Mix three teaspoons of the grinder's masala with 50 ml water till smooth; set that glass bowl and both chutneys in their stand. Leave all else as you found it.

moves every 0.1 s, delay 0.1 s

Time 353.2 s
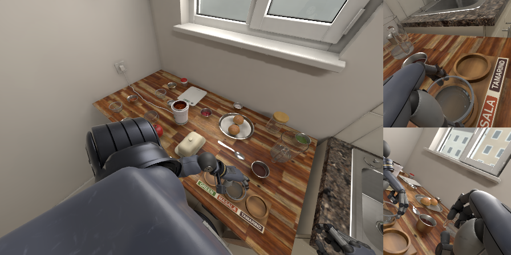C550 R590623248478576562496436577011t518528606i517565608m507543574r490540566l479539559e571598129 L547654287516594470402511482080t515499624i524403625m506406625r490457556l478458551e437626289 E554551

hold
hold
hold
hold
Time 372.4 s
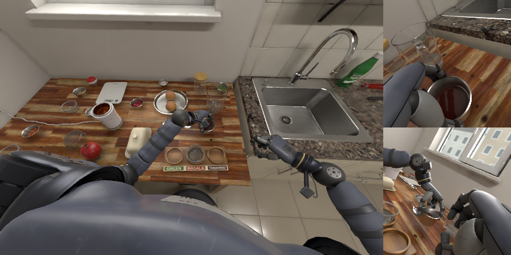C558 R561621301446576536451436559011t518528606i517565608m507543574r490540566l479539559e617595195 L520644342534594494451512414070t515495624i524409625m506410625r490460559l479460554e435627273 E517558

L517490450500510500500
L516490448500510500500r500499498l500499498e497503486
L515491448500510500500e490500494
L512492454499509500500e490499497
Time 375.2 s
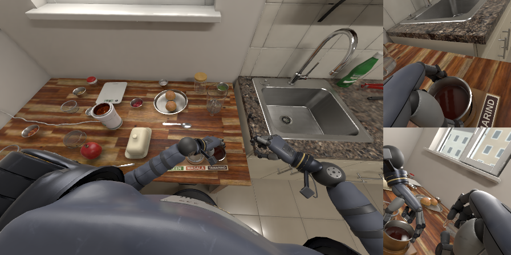C558 R561620301446576536451436559011t518528606i517565608m507543574r490540566l479539559e617595195 L530652307531594485432511427070t515495624i524409625m506410625r490457556l478458551e429628260 E517558

hold
hold
hold
hold
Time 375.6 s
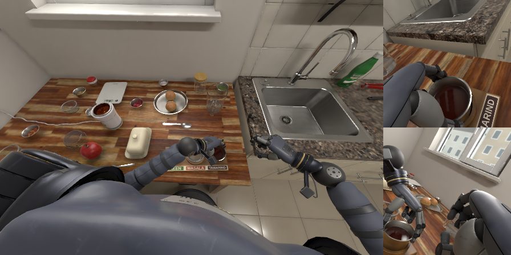C558 R561620301446576536451436559011t518528606i517565608m507543574r490540566l479539559e617595195 L530652307531594485432511427070t515495624i524409625m506410625r490457556l478458551e429628260 E517558

hold
hold
hold
hold
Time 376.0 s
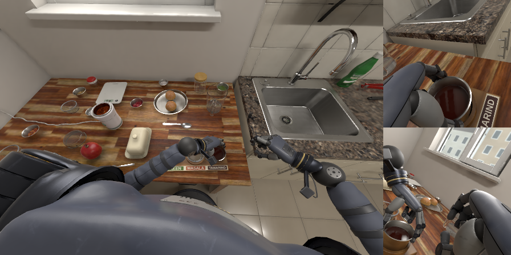C558 R561620301446576536451436559011t518528606i517565608m507543574r490540566l479539559e617595195 L530652307531594485432511427070t515495624i524409625m506410625r490457556l478458551e429628260 E517558

hold
Lt502479499i498510501m500510500
hold
hold
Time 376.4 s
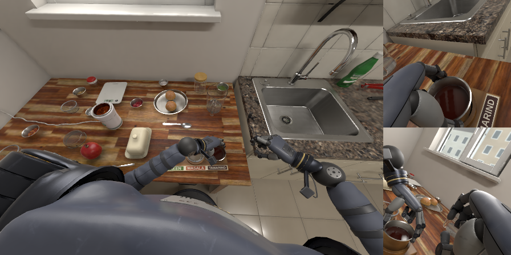C558 R561620301446576536451436559011t518528606i517565608m507543574r490540566l479539559e617595195 L530652307531594485432511427070t515495624i524409625m506410625r490457556l478458551e429628260 E517558

hold
hold
hold
hold
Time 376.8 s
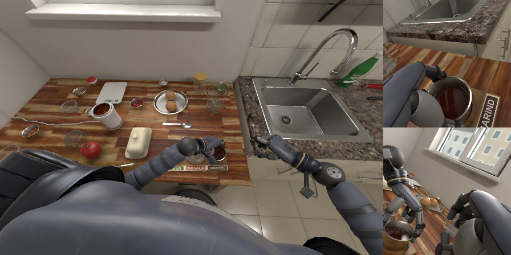C558 R561620301446576536451436559011t518528606i517565608m507543574r490540566l479539559e617595195 L530652307531594485432511427071t516495624i523409626m506410625r490457556l478458551e429628260 E517558

hold
hold
hold
hold
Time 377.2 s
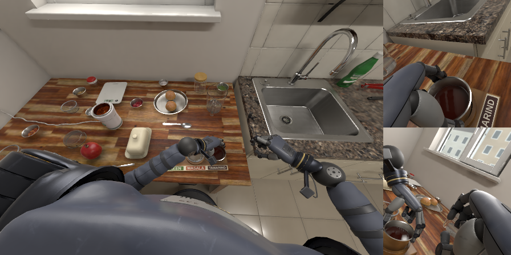C558 R561620301446576536451436559011t518528606i517565608m507543574r490540566l479539559e616595195 L530652307531594485432511427071t516495624i523409626m506410625r490457556l478458551e429628260 E517558

hold
hold
hold
Lt500479499i500510500
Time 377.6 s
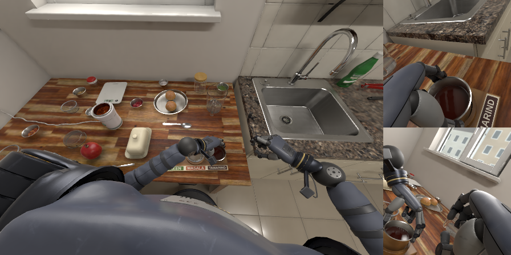C558 R561620301446576536451436559011t518528606i517565608m507543574r490540566l479539559e616595195 L530652307531594485432511427071t516495624i523409626m506410625r490457556l478458551e429628260 E517558

hold
hold
hold
hold
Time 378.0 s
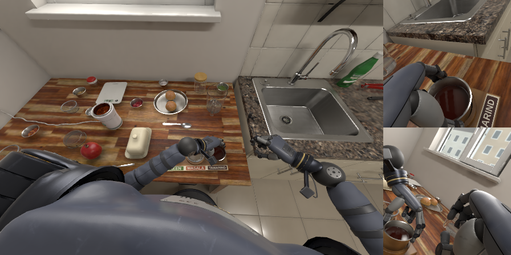C558 R561620301446576536451436559011t518528606i517565608m507543574r490540566l479539559e617595195 L530652307531594485432511427070t515495624i524409625m506410625r490457556l478458551e429628260 E517558

hold
hold
hold
hold
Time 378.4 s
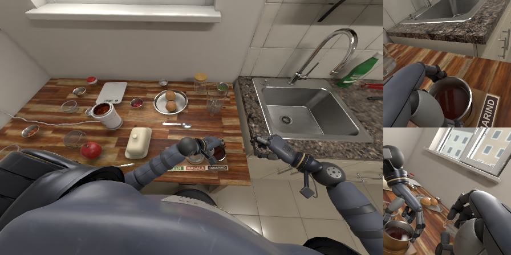C558 R561620301446576536451436559011t518528606i517565608m507543574r490540566l479539559e616595195 L530652307531594485432511427070t515495624i524409625m506410625r490457556l478458551e429628260 E517558

hold
hold
Lt500486500i499506501m500506500
Lt500497500i500501500m500501500
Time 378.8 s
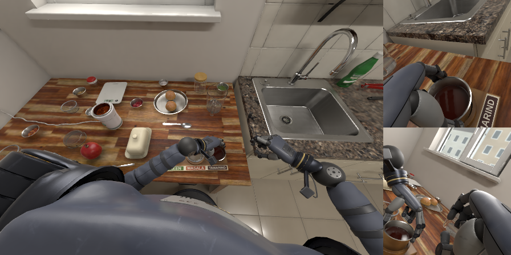C558 R561620301446576536451436559011t518528606i517565608m507543574r490540566l479539559e617595195 L530652307531594485432511427070t515495624i524409625m506410625r490457556l478458551e429628260 E517558

Lt500501500i500499500m500499500
Lt500502500i500498500m500498500
Lt500503500i500497500m500497500
Lt500506500i500495500m500495500r500501501l500500501
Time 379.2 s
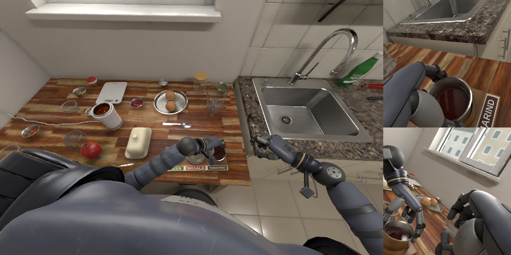C558 R561620301446576536451436559011t518528606i517565608m507543574r490540566l479539559e616595195 L530652307531594485432511427075t515498624i524407625m506408625r490457556l478458551e429628260 E517558

Lt500510500i500492500m500490500r500502504l500501504
Ll500501503
L500501500r500501506l501502505
Ll500500503
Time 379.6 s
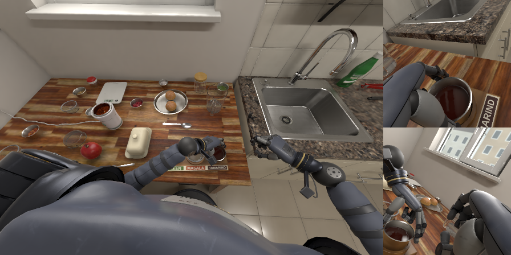C558 R561620301446576536451436559011t518528606i517565608m507543574r490540566l479539559e617595195 L530651307531594485432511427094t515508624i524398625m506399626r490459559l478459554e429628260 E517558

L499498500r500500504l500500503
L497492501l500500502
L494484502r500500502
L491475503r500500502
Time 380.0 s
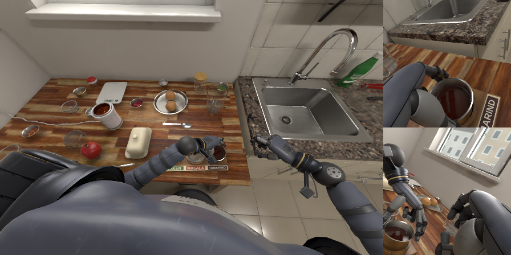C558 R561620301446576536451436559011t518528606i517565608m507543574r490540566l479539559e616595195 L529649307531594485432511427095t515508624i524398625m506398625r490459564l478460558e429628261 E517558

L487470505500501500500l501500501
L480472508500504501500r500501501
L473476510500508502500
L464479515501512501500l500501501
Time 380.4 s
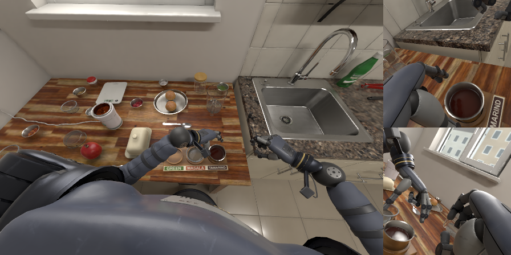C558 R561620301446576536451436559011t518528606i517565608m507543574r490540566l479539559e616595195 L522638310530594485430511430095t515508624i524398625m506398625r490459566l478460559e425627266 E517558

L458481517502515500500
L457482517504516499500
L458482516506516497500
L462483514507516495500l501500500e458470505
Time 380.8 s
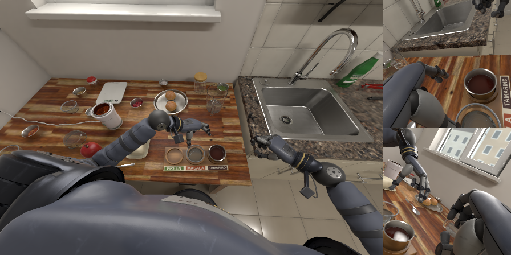C558 R561620301446576536451436559011t518528606i517565608m507543574r490540566l479539559e617595195 L504629317526595483416514448095t515508624i524398625m506398625r490460566l478461560e408617277 E517558

L465485512508515494500e464473499
L468486510509513493500e469475494
L472487509509512493500
L479490507508509494500
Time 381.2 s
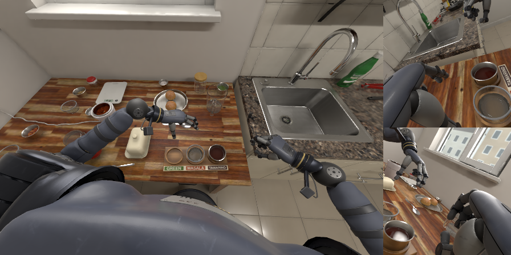C558 R561620301446576536451436559011t518528606i517565608m507543574r490540566l479539559e617595195 L489622322532594490409528469095t515508624i524398625m506398625r490460566l479461560e391604277 E517558

L486494504505506496500
L494497501502503498500
L499499501501501500500
hold
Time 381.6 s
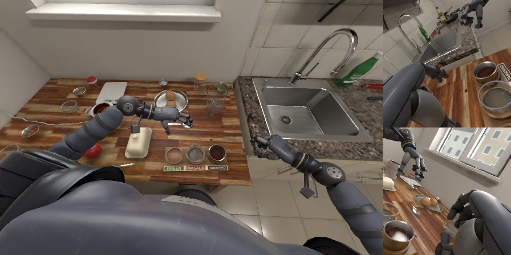C558 R561620301446576536450436559011t518528606i517565608m507543574r490540566l479539559e617595195 L484620324536593493409534478095t515508624i524398625m506398625r490460566l479461560e386599274 E517558

hold
hold
hold
L500500499
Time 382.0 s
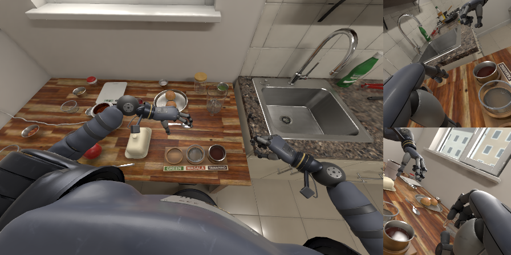C558 R561620301446576536451436559011t518528606i517565608m507543574r490540566l479539559e617595195 L484620324536593494408534478095t515508624i524398625m506398625r490460566l479461560e386599275 E517558

hold
L500500499
hold
hold
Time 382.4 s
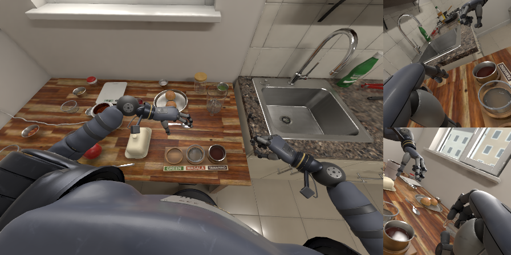C558 R561620301446576536451436559011t518528606i517565608m507543574r490540566l479539559e617595195 L484620324536593494408534478095t515508624i524398625m506398625r490460566l479461560e385599274 E517558

hold
B500500503
B500500510
B500500522
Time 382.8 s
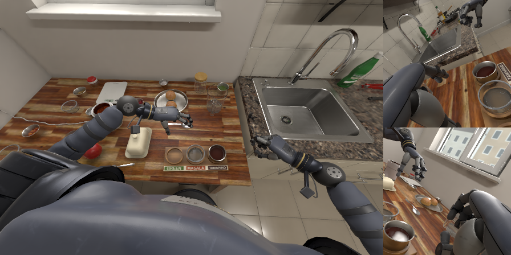C558 R561620301446576536451436559011t518528606i517565608m507543574r490540566l479539559e617595195 L484620324536593494408534478095t515508624i524398625m506398625r490460566l479461560e385599274 E517558

B500500535
B500500546
R498500501 L498500500 B500500554
B500500562
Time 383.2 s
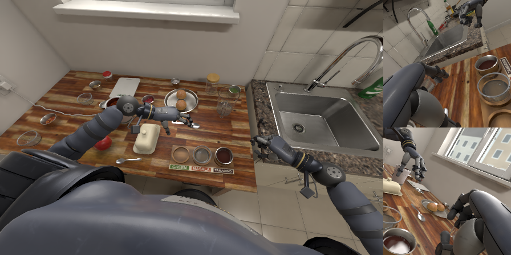C558 R561620301446576536451436559011t518528606i517565608m507543574r490540566l479539559e616595195 L484620324536593494408534478095t515508624i524398625m506398625r490460566l479461560e385599274 E517558

B500500568
B500500574
B500500577
B500500578
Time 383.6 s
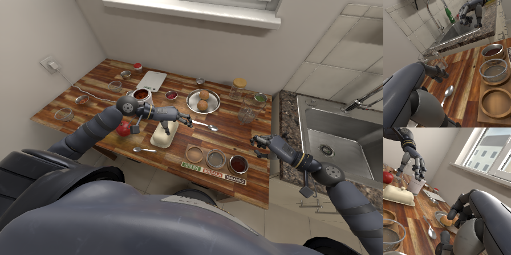C558 R560620301446576536451436559011t518528606i517565608m507543574r490540566l479539559e616595191 L484620324536593494408534478095t515508624i524398625m506398625r490460566l479461560e387599278 E517558

B500500578
B500500576
B500500572
L500500500 B500500566
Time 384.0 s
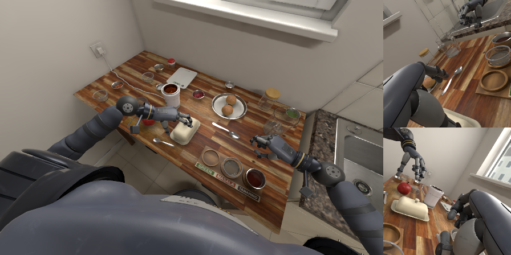C558 R560620301446576536450436559011t518528606i517565608m507543574r490540566l479539559e616595192 L484620324536593494408534478095t515508624i524398625m506398625r490460566l479461560e387599277 E517558

B500500559
B500500550
B500500540
B500500529
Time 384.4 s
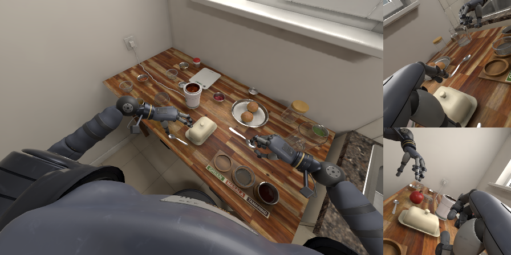C558 R560620301446576536450436559011t518528606i517565608m507543574r490540566l479539559e617595195 L484620324536593494408534478095t515508624i524398625m506398625r490460566l479461560e385599274 E517558

R501500499 L501500500 B500500517
R502500499 L502500500 B500500507
hold
hold
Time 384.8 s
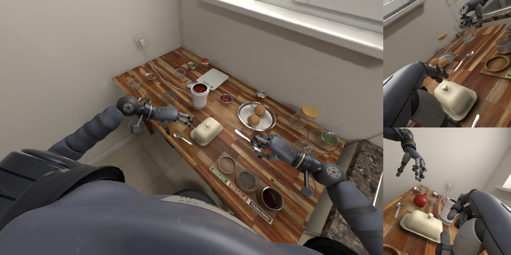C558 R561620301446576536450436559011t518528606i517565608m507543574r490540566l479539559e617595195 L485620324536593494408534478095t515508624i524398625m506398625r490460566l479461560e386599274 E517558

hold
hold
hold
Rt500499501i500501502m499500501
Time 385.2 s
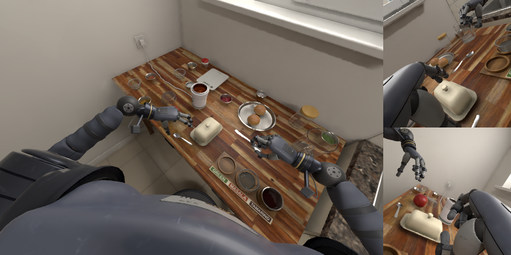C558 R561620301446576536450436559011t518528606i517565608m507543574r490540566l479539559e617595195 L485620324536593494408534478095t515508624i524398625m506398625r490460566l479461560e386599274 E517558

Rt500494509i499509511m499501512
Rt500480517i500523517m498514535
Rt499468516i503533514m498537547
Rt499469508i506529505m501558537
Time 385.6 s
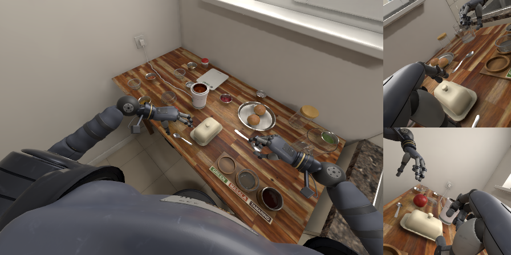C558 R561620301446576536451436559024t518521615i516576619m506544588r490540566l479539559e616595195 L485620324536593494408534478095t515508624i524398625m506398625r490460566l479461560e385599275 E517558

Rt498478501i506516500m502550517
Rt498490499i504506499
Rt499496499m501511499
hold
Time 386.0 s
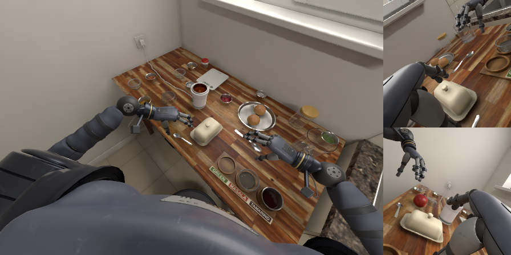C558 R561620301446576536451436559096t515489623i523605625m506604626r490540566l479539559e617595195 L485620324536593494408534478095t515508624i524398625m506398625r490460566l479461560e385599275 E517558

Rt500499500 E494499
E474496
E442490
E409484
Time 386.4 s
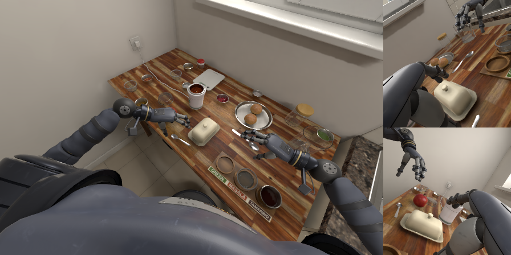C557 R557621305444576533447436556096t515487623i523606624m507606625r490540566l479539559e618595201 L479620323536593496410534473095t515508624i524398625m506398625r490460566l479461560e383600268 E513557

E384480
E375479
E384480
E410485
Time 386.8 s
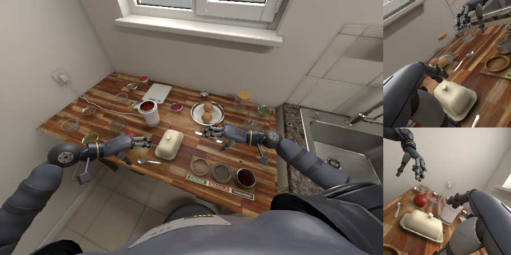C553 R516622322435576504427436526096t515488623i523606624m507606625r490540566l479539559e619597258 L439622302534593513432534435095t515508624i524398625m506398625r490460566l479461560e379601209 E486553

E445491
hold
hold
hold
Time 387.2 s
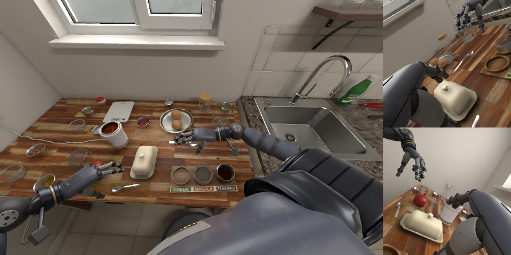C550 R494623323436576488423436507096t515488623i523606624m507606625r490540566l479539559e608598286 L424623285530593520450534420095t515508624i524398625m506398625r490460566l479461560e388602181 E472550

hold
hold
hold
hold
